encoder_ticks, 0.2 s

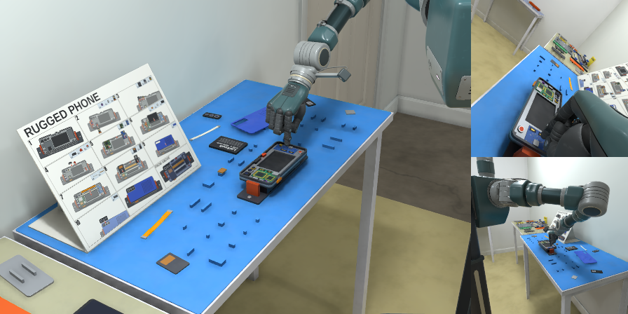R joints 80 75 -115 125 74 -15 -9, 397 -133 62, 11 19 -98, 51 83 22, 0, tips 21 44 80, 17 48 124, 6 44 74, -10 40 66, -22 39 60. Torso joints 700. Base. Camera 423 1212 799, 7 -86 -50, -100 -6 -3
2956,2906,744,3475,2887,1881,1946,0,21,44,80,17,48,124,6,44,74,-10,40,66,-22,39,60,700,0,0,2048

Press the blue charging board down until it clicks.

2951,2896,734,3453,2917,1898,1909,0,22,44,81,16,48,125,6,44,74,-10,40,66,-22,38,60,700,0,0,2048
